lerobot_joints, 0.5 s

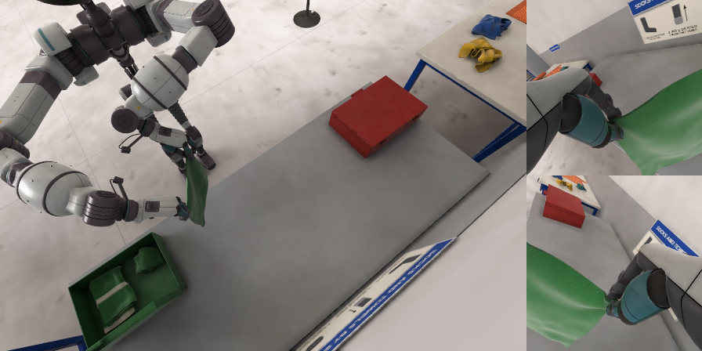R joints 119 42 -100 74 126 -48 -37, 882 -164 1151, 7 18 -98, 54 82 18, 0, tips 21 50 153, 28 67 156, 6 53 151. L joints 128 15 -105 104 70 -110 135, 694 -25 1153, 14 12 -98, -61 -77 -18, 0, tips 23 -50 154, 33 -66 155, 5 -58 153. Torso joints 499. Base. Camera 1297 -42 1988, -38 21 -90, 60 79 -7
{"right_j1.pos": 119.0, "right_j2.pos": 42.0, "right_j3.pos": -99.8, "right_j4.pos": 73.6, "right_j5.pos": 125.6, "right_j6.pos": -47.7, "right_j7.pos": -36.8, "right_grip.pos": 0, "right_thumb_x.pos": 20.6, "right_thumb_y.pos": 50.1, "right_thumb_z.pos": 153.2, "right_index_x.pos": 28.2, "right_index_y.pos": 67.2, "right_index_z.pos": 156.0, "right_middle_x.pos": 5.6, "right_middle_y.pos": 53.5, "right_middle_z.pos": 150.6, "left_j1.pos": 128.2, "left_j2.pos": 14.7, "left_j3.pos": -104.9, "left_j4.pos": 103.7, "left_j5.pos": 70.4, "left_j6.pos": -110.0, "left_j7.pos": 134.8, "left_grip.pos": 0, "left_thumb_x.pos": 23.2, "left_thumb_y.pos": -50.1, "left_thumb_z.pos": 153.8, "left_index_x.pos": 33.0, "left_index_y.pos": -65.6, "left_index_z.pos": 155.5, "left_middle_x.pos": 5.4, "left_middle_y.pos": -57.8, "left_middle_z.pos": 153.1, "t1.pos": 499.2, "forward.pos": 0.0, "left.pos": 0.0, "turn_left.pos": 0.0}

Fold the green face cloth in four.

{"right_j1.pos": 119.1, "right_j2.pos": 41.9, "right_j3.pos": -99.9, "right_j4.pos": 73.8, "right_j5.pos": 125.5, "right_j6.pos": -47.6, "right_j7.pos": -36.7, "right_grip.pos": 0, "right_thumb_x.pos": 25.8, "right_thumb_y.pos": 81.8, "right_thumb_z.pos": 139.1, "right_index_x.pos": 28.9, "right_index_y.pos": 40.9, "right_index_z.pos": 144.4, "right_middle_x.pos": 6.8, "right_middle_y.pos": 49.8, "right_middle_z.pos": 148.1, "left_j1.pos": 128.3, "left_j2.pos": 14.9, "left_j3.pos": -104.8, "left_j4.pos": 103.9, "left_j5.pos": 70.5, "left_j6.pos": -110.0, "left_j7.pos": 134.9, "left_grip.pos": 0, "left_thumb_x.pos": 25.6, "left_thumb_y.pos": -84.0, "left_thumb_z.pos": 138.4, "left_index_x.pos": 28.1, "left_index_y.pos": -42.4, "left_index_z.pos": 144.6, "left_middle_x.pos": 6.5, "left_middle_y.pos": -49.6, "left_middle_z.pos": 148.3, "t1.pos": 499.2, "forward.pos": 33.1, "left.pos": -10.0, "turn_left.pos": 10.9}
